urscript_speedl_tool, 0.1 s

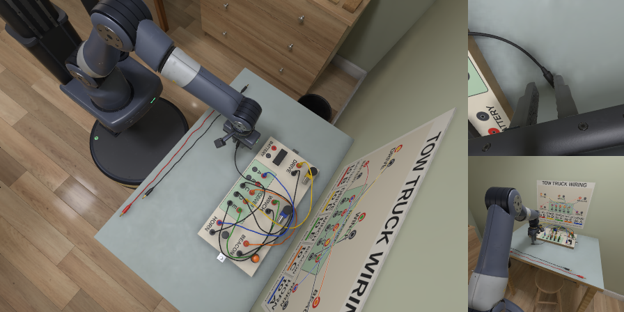R 73 787 307, 2 100 4, -81 -1 59, 23. Base. Camera 831, 7 95 31, 100 -7 0

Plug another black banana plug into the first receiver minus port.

speedl(in_tool([-0.002, 0.005, -0.014, -0.06, -0.69, -0.25]), a=5)
rq_move(189)
set_base([0.000, 0.000, 0.00])
